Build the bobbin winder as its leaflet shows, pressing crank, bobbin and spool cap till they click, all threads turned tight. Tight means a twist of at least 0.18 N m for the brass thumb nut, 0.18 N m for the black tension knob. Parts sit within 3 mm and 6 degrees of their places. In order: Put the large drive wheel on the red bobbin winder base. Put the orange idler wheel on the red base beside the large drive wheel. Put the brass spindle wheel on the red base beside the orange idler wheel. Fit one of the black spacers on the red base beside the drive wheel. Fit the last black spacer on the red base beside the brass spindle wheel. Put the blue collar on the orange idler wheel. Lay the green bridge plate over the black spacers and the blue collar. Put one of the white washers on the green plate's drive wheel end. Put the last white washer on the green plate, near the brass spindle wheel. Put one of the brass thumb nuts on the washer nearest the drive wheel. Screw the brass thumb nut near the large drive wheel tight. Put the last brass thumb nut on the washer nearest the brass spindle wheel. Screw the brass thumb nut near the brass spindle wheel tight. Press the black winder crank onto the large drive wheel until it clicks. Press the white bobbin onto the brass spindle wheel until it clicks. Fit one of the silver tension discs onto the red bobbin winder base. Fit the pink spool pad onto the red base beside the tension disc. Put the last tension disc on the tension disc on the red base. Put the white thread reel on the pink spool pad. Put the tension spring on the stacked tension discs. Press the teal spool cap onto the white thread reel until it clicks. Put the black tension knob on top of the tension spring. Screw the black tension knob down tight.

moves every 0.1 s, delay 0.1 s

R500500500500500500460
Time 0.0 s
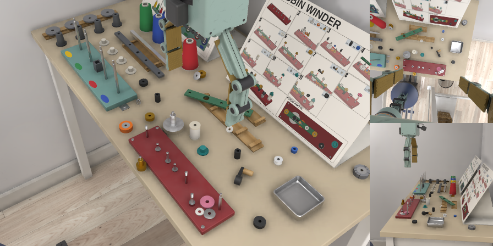C545 R510621393500600500555500417176e412471387

R497500510500500500460
R492500526500500500460
R487500540500500500460
R485500548500500500460
R484500551500500500460
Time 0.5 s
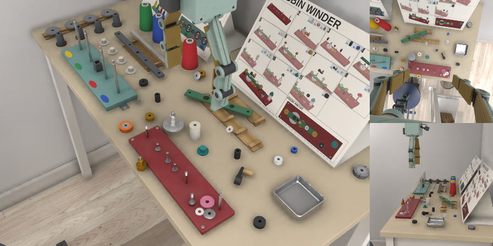C545 R507621403500600500555500417142e410470392

R484500551500500500460
R484500551501500500460
R485499551501500501460
R486499545501499501460
R489500537502499501460
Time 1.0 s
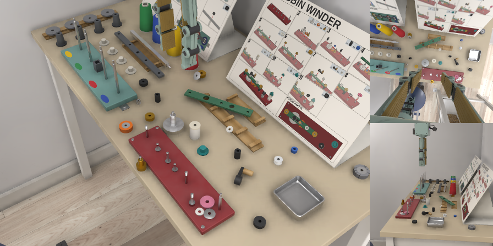C545 R498621433500600498555498416062e405469406

R493500523502500501472
R498500509
R500500501502500500500
hold
hold
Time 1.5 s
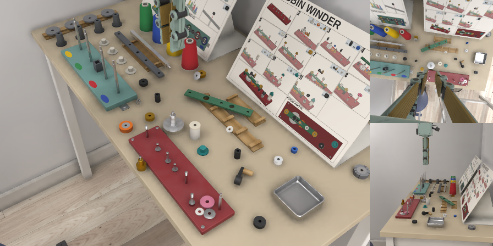C545 R495621441500600499555499417027e404469411

hold
R500503500
R500509500e501509500
R500517500e500517500
R500523500e501523500
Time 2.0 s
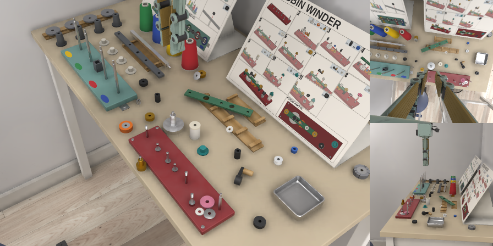C545 R495623441500600500555500417027e404470410

R500525500e502523501
R500524500e502522501
R500521500e500520500
R500519500e499520500
R500520500e500521500
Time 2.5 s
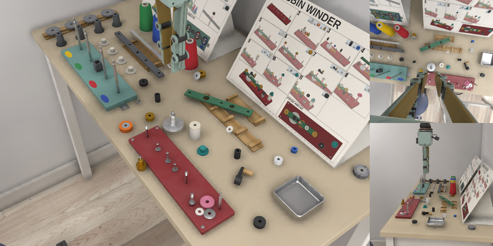C545 R495635441500600500555500417027e404482410

R500520500e500521500
R500515500e497519499
Re497511499
hold
hold
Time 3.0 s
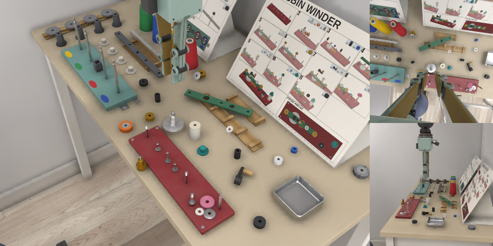C545 R495643441500600500555500417027e403491410

R500502500
hold
R499502500
R497514498
R496530497
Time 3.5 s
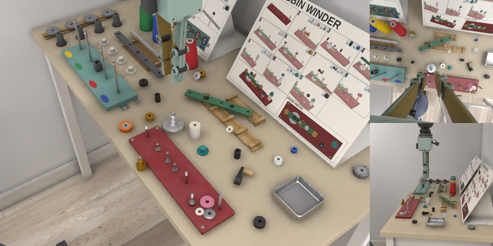C545 R495644441500600500555500417027e403491410

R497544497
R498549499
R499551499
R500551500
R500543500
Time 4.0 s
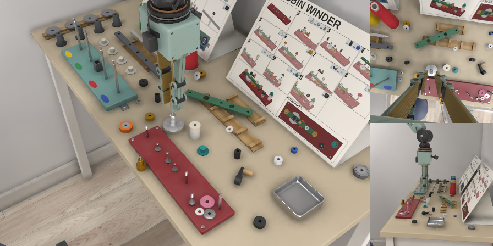C545 R494669440499600500555500417027e414499413

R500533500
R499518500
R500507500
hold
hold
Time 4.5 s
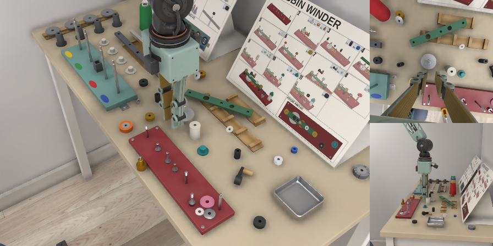C545 R494681440500600500555500417027e422506416

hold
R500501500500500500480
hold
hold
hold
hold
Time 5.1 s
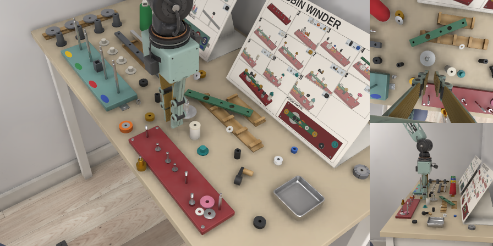C545 R494681440500600500555500417013e422506416

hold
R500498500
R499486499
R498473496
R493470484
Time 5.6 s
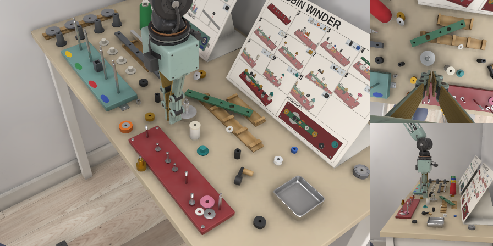C545 R494679440500600500555500417004e420505415

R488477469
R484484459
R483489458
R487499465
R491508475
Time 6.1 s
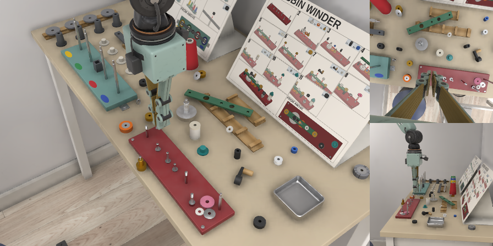C545 R487667424501600501555500417004e410495404

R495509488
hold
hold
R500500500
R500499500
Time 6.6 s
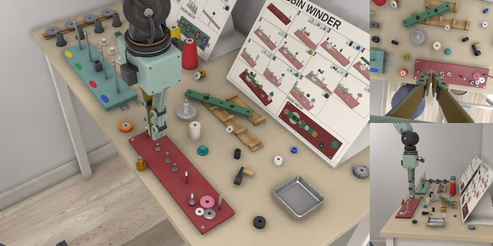C545 R485670418500600500555500417004e411494401

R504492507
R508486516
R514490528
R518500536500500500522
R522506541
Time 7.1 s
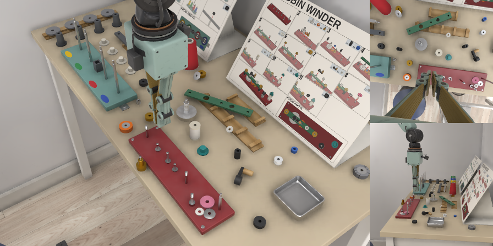C545 R489666426500600500555500417004e410494404

R521506541
R521506541
R520506540
R517505533
R513504525
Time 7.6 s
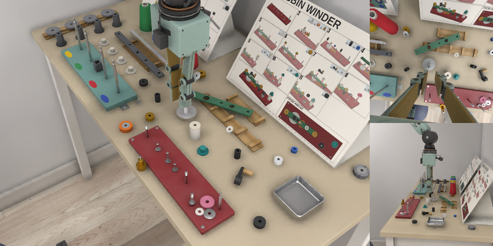C545 R499668445499600499555499417026e418503417

R507502514
hold
hold
R500500499
R500502500
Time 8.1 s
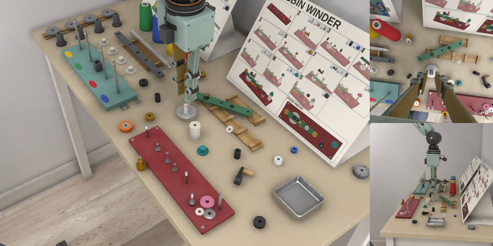C545 R503669452500600500555500417026e420506421

R501510500
R501521499
R501526499
R500523500500500500500
R500514500
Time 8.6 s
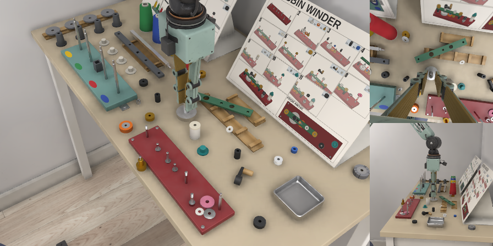C545 R503677452500600500555500417026e424510422

R500506500
R499501500
R499501500500500500481
R500500500
hold
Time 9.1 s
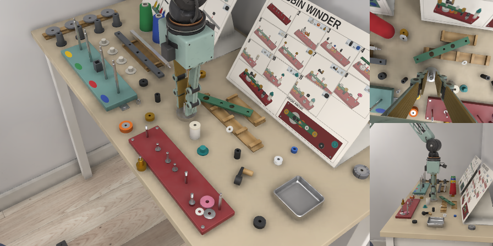C545 R503681452500600500555500417026e426512423

hold
hold
hold
hold
hold
R499499499
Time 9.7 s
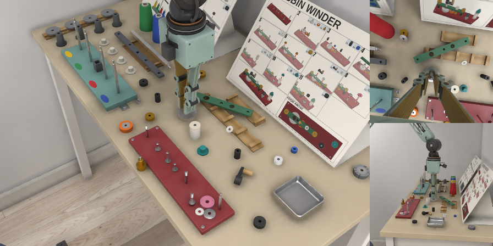C545 R503681452500600500555500417015e426512423

R496490493
R492479485
R486476474
R482483464
R479488458
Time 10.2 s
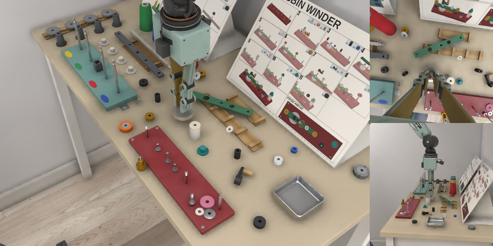C545 R499674446501600500555500417014e420506418

R478488458
R479488458
R480489459
R483497467
R488506477
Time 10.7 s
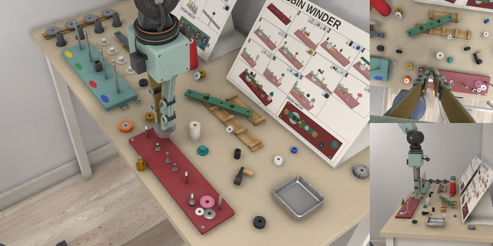C545 R489668426501600501555500417014e411495404

R495508488
hold
hold
hold
R500502501
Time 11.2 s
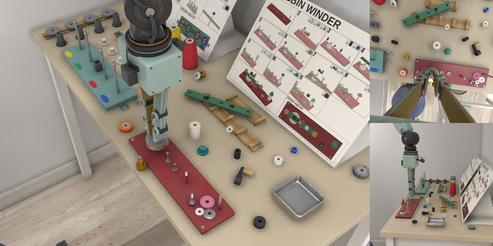C545 R485670417500600500555500417014e411494401

R500504500
R500507500
R500508500
R500506500
hold
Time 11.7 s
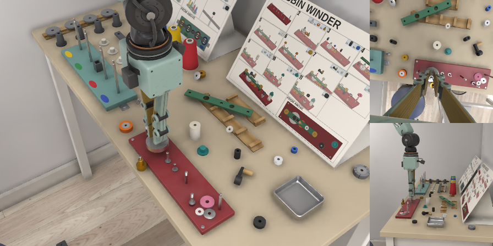C545 R485672418500600500555500417014e413496402

hold
R500506500
R500511500
R500510500
R500505500500500500511
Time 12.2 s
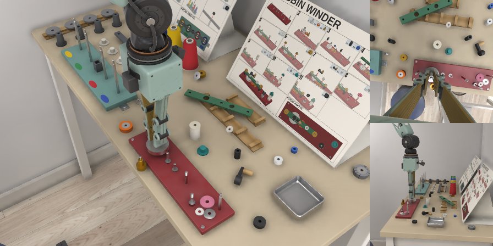C545 R485675418500600500555500417014e414497402

hold
hold
hold
R500497500
R500482500
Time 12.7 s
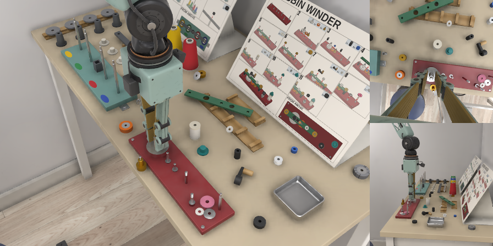C545 R485677417500600500555500417026e415498402

R499465501
R495459504500503500500
R490466510500507500522
R481487519500513501500
R473507526500518501500
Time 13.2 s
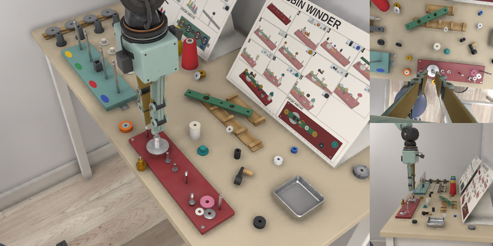C545 R483661419501600500551500414026e404490401

R470520530500520501500
R468519530500520501500
R472520528500520500500
R475524525501519500500
R482529517502512501500
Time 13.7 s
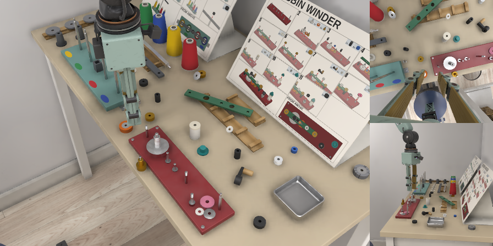C545 R468669434501600499518499402048e401490411

R489531510502505501500
R496521504501501501500
R498507501
hold
hold
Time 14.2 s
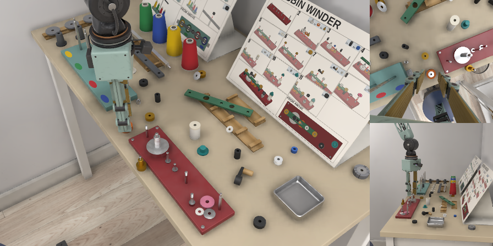C545 R462680440500600499506499400048e406494417

R501509500
R501517500
R500515500
R499506500500500500478
hold
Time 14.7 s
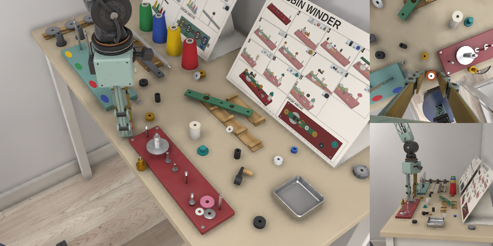C545 R462685440500600500506500400048e409497418

hold
hold
hold
hold
R500497500
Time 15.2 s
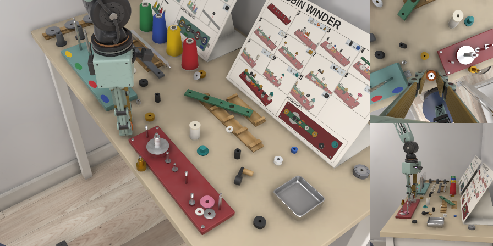C545 R462685440500600500506500400035e409497419

R501483499
R503467497500502500500
R508462490500509500500
R516468483500517501500
R524478475500524501500
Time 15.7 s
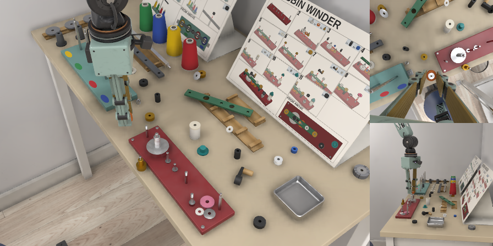C545 R464674438501600500501500400034e402491414

R528485470500529501500
R531489468500531500500
R531489467499530499500
R529489467498530499500
R528491469498531499500
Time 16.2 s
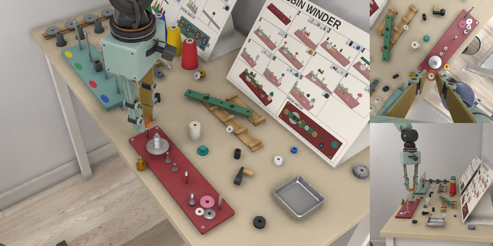C545 R476665424499600501456501410034e404490403

R526499472499529499500
R522509477499525499500
R515521484499515499500
R509527491
R504520496
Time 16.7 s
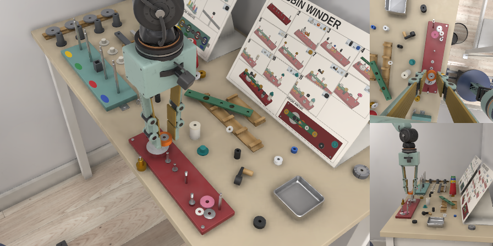C545 R490666409499600501417500444034e412495396

R501508499499500498500
hold
hold
R499502500
R499504500500500501500
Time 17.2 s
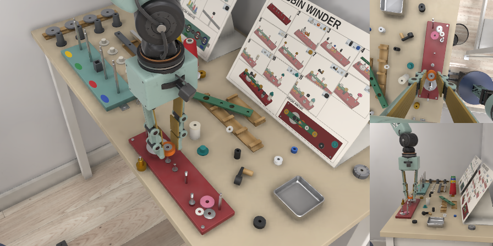C545 R491672408501600500417501445034e415497396

R500507500
R500509500
R500506500
hold
hold
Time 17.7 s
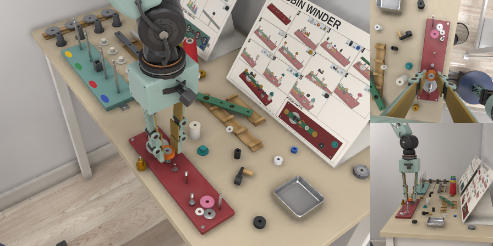C545 R491675408500600500417500445034e418499396

hold
R500507500
R500513500
R500515500
R500511500
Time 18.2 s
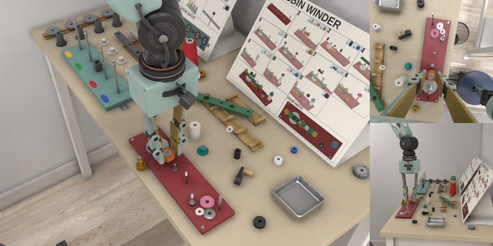C545 R491678408500600500417500445034e419500397

R500506500500500499500
R500504500
hold
hold
hold
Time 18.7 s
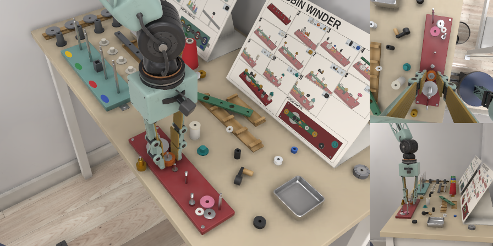C545 R491681408500600500417500445034e421502397

R500500500500500500513
hold
hold
hold
hold
hold
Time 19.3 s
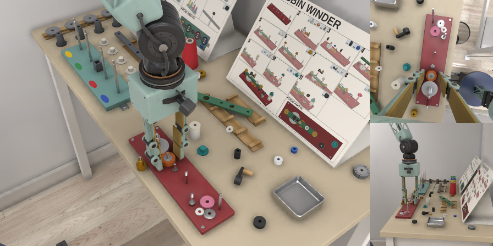C545 R491681408500600500417500445048e421502397

R500497500
R500485500
R498471500
R492464499500497500500
R485467498500494500500
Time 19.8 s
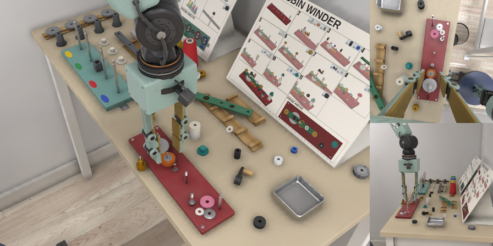C545 R490673408501600500417501444048e417498396

R477476497500489501500
R472486497500486501476
R472501497500486501500
R475512498500488501500
R485521499499493502500
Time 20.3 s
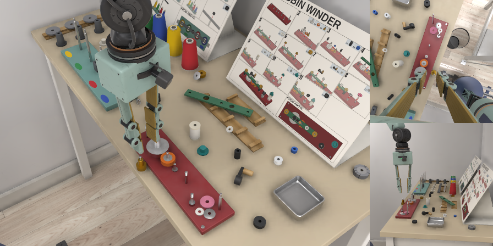C545 R477665406501600500431501428029e404489395

R493523499
R499517500500500501500
hold
R500499500
hold
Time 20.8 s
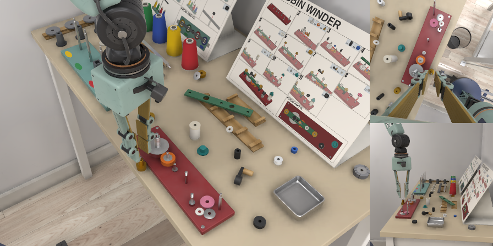C545 R474673406500600500434500425024e408492396

R500501500
R500508500
R500515500
R501518500
R500515500
R500509500
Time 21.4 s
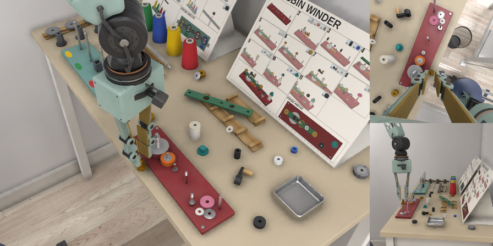C545 R475678406500600500434500425024e412494396

R499504500
hold
hold
hold
R500500500500500500476
hold
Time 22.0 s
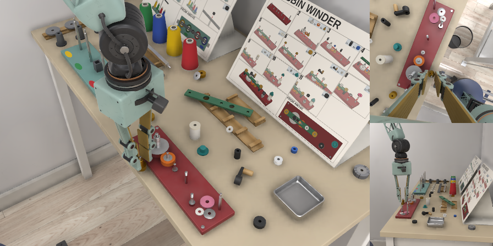C545 R475681406500600500434500425024e413496396

hold
hold
hold
hold
R500492500
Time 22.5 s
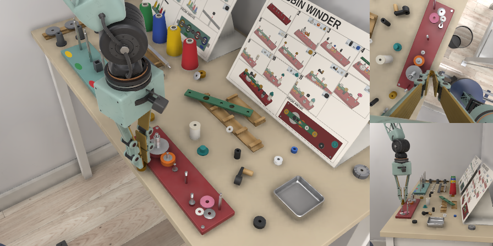C545 R475681406500600500434500425011e414496396

R500478499
R508468498
R522469495
R536477492
R543484491
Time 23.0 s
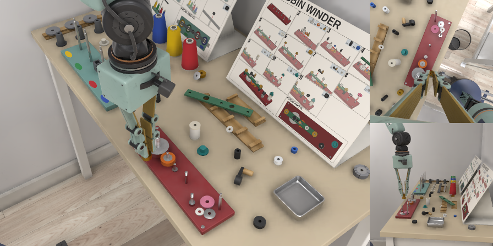C545 R480669405500600500434500425011e407491394

R540496492
R528511494
R516517496
hold
hold
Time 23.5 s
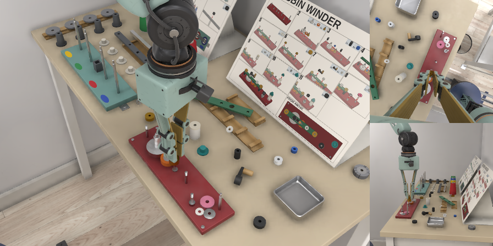C545 R495670401499600500434499425011e417498392

hold
hold
R501503500
R501506500
R501509500
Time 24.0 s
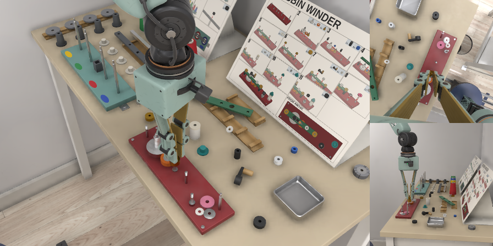C545 R495671401500600500434500425011e417498392

R500509500
R500506500
hold
hold
R500505500
R500510500
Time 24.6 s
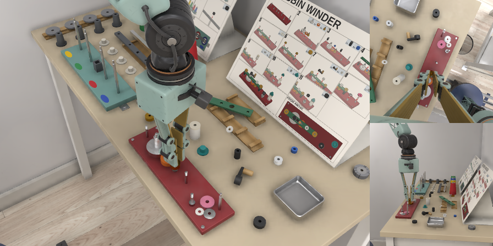C545 R495674401500600500434500425011e419500393

R500510500
R500504500500500500512
R500501500
hold
R500501500
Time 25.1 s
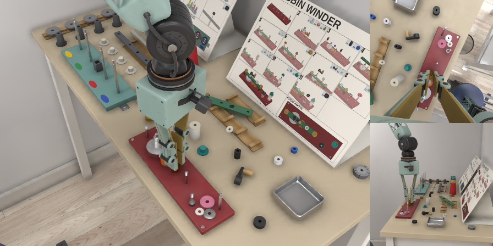C545 R495677401500600500434500425015e421501393

R500497500
R500483500
R499469502
R497463513
R495469526500500500504
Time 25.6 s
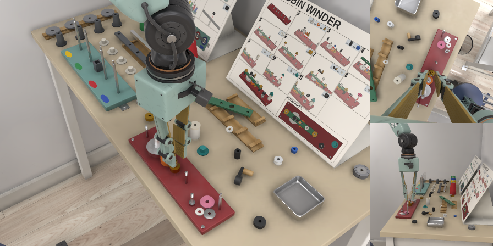C545 R495670402500600500434500425024e417498392

R493485539
R491502546
R490512550
R490512550
R490511550
